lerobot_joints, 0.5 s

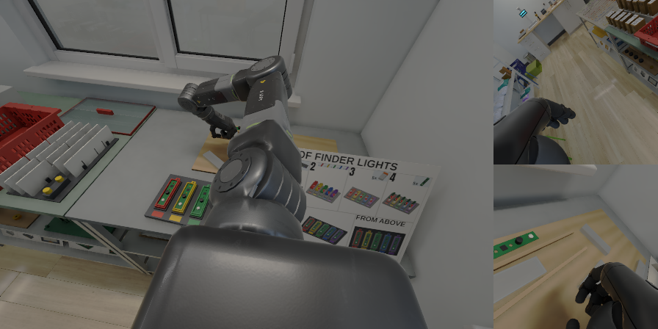R joints 52 92 -76 76 -102 96 -32, 192 -701 67, 0 1 -100, -95 -30 -1, 11, tips 17 29 106, 18 65 108, 7 43 75, -10 40 66, -21 39 60. L joints 113 25 -57 78 69 -111 45, 518 139 524, 0 0 -100, -100 0 0, 96, tips 15 12 123, 21 -106 124, 4 -106 125, -13 -107 122, -28 -104 102. Torso joints 291. Base. Head -81 47. Camera 24 -82 601, 7 -67 -74, -99 -15 4
{"right_j1.pos": 52.1, "right_j2.pos": 92.2, "right_j3.pos": -75.9, "right_j4.pos": 75.7, "right_j5.pos": -101.6, "right_j6.pos": 95.9, "right_j7.pos": -32.3, "right_grip.pos": 11, "right_thumb_x.pos": 17.3, "right_thumb_y.pos": 28.5, "right_thumb_z.pos": 106.3, "right_index_x.pos": 18.0, "right_index_y.pos": 65.3, "right_index_z.pos": 108.1, "right_middle_x.pos": 6.5, "right_middle_y.pos": 43.2, "right_middle_z.pos": 74.5, "right_ring_x.pos": -9.6, "right_ring_y.pos": 40.0, "right_ring_z.pos": 65.8, "right_little_x.pos": -21.0, "right_little_y.pos": 38.9, "right_little_z.pos": 59.5, "left_j1.pos": 113.0, "left_j2.pos": 24.6, "left_j3.pos": -56.8, "left_j4.pos": 78.0, "left_j5.pos": 68.6, "left_j6.pos": -111.4, "left_j7.pos": 44.9, "left_grip.pos": 100, "left_thumb_x.pos": 15.1, "left_thumb_y.pos": 12.0, "left_thumb_z.pos": 123.1, "left_index_x.pos": 21.1, "left_index_y.pos": -105.7, "left_index_z.pos": 124.2, "left_middle_x.pos": 4.0, "left_middle_y.pos": -106.2, "left_middle_z.pos": 125.3, "left_ring_x.pos": -12.5, "left_ring_y.pos": -106.9, "left_ring_z.pos": 121.5, "left_little_x.pos": -28.1, "left_little_y.pos": -104.4, "left_little_z.pos": 102.2, "t1.pos": 290.9, "forward.pos": 0.0, "left.pos": 0.0, "turn_left.pos": 0.0, "pan.pos": -81.3, "tilt.pos": 46.9}

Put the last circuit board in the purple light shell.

{"right_j1.pos": 55.0, "right_j2.pos": 95.1, "right_j3.pos": -89.4, "right_j4.pos": 61.2, "right_j5.pos": -109.4, "right_j6.pos": 63.6, "right_j7.pos": -74.8, "right_grip.pos": 11, "right_thumb_x.pos": 17.2, "right_thumb_y.pos": 28.5, "right_thumb_z.pos": 106.3, "right_index_x.pos": 18.0, "right_index_y.pos": 65.4, "right_index_z.pos": 108.0, "right_middle_x.pos": 6.5, "right_middle_y.pos": 43.2, "right_middle_z.pos": 73.7, "right_ring_x.pos": -9.6, "right_ring_y.pos": 40.0, "right_ring_z.pos": 65.7, "right_little_x.pos": -21.1, "right_little_y.pos": 39.3, "right_little_z.pos": 59.3, "left_j1.pos": 112.9, "left_j2.pos": 24.6, "left_j3.pos": -56.8, "left_j4.pos": 78.0, "left_j5.pos": 68.6, "left_j6.pos": -111.3, "left_j7.pos": 44.9, "left_grip.pos": 100, "left_thumb_x.pos": 15.1, "left_thumb_y.pos": 12.0, "left_thumb_z.pos": 123.1, "left_index_x.pos": 21.1, "left_index_y.pos": -105.7, "left_index_z.pos": 124.2, "left_middle_x.pos": 4.0, "left_middle_y.pos": -106.2, "left_middle_z.pos": 125.3, "left_ring_x.pos": -12.5, "left_ring_y.pos": -106.9, "left_ring_z.pos": 121.5, "left_little_x.pos": -28.1, "left_little_y.pos": -104.4, "left_little_z.pos": 102.2, "t1.pos": 291.2, "forward.pos": 0.1, "left.pos": 0.1, "turn_left.pos": 0.0, "pan.pos": -81.3, "tilt.pos": 46.9}
